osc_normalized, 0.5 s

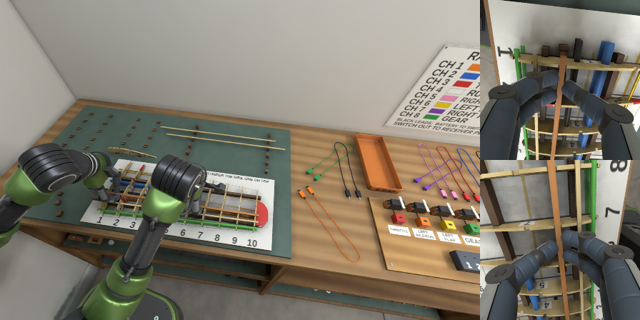R 463 -276 67, -7 0 -100, -98 -20 7, 3, tips 0 -10 145, 12 10 146, -12 9 147. L 414 -31 71, 0 2 -100, 98 19 0, 2, tips 0 10 146, 12 -9 147, -12 -9 147. Base. Camera 225 -468 650, 59 17 -79, 33 -94 4

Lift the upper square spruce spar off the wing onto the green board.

[0.004, 0.001, 0.015, -0.005, 0.064, 0.000, 1.00, 0.000, 0.000, 0.000, 0.000, 0.000, 0.000, 0.000, 0.000, 0.000, 0.001, -0.002, 0.013, -0.018, 0.070, -0.001, 1.00, 0.000, 0.000, 0.000, 0.000, 0.000, 0.000, 0.000, 0.000, 0.000, 0.000, 0.000, 0.000]
